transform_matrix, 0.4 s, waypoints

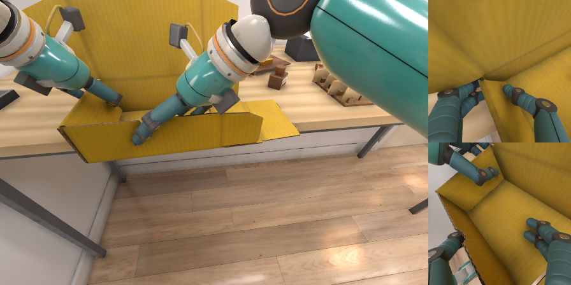R 439 36 836, 24 61 -75, 78 -59 -23, 95, tips 0 -61 144, 12 53 147, -12 49 145. L 521 159 846, 57 -13 -81, -45 -88 -18, 22, tips 0 14 141, 12 -28 147, -12 -23 144. Base. Head -8 44. Camera 188 -11 1024, 71 -10 -69, -13 -99 0
right matrix: 0.584 0.775 0.241 0.439 0.528 -0.588 0.613 0.036 0.617 -0.230 -0.753 0.836; gripper: 0.095; thumb: 0.000 -0.061 0.144; index: 0.012 0.053 0.147; middle: -0.012 0.049 0.145
left matrix: 0.690 -0.450 0.567 0.521 -0.467 -0.875 -0.127 0.159 0.553 -0.177 -0.814 0.846; gripper: 0.022; thumb: 0.000 0.014 0.141; index: 0.012 -0.028 0.147; middle: -0.012 -0.023 0.144
base: 0.000 0.000 0.000
head: -0.133 0.767

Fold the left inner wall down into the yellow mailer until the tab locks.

right matrix: 0.635 0.739 0.223 0.439 0.494 -0.611 0.619 0.037 0.594 -0.283 -0.753 0.820; gripper: 0.091; thumb: 0.000 -0.053 0.146; middle: -0.012 0.054 0.147
left matrix: 0.779 -0.229 0.584 0.521 -0.318 -0.947 0.052 0.159 0.541 -0.227 -0.810 0.848; gripper: 0.021; thumb: 0.000 0.018 0.144; index: 0.012 -0.017 0.144; middle: -0.012 -0.026 0.145
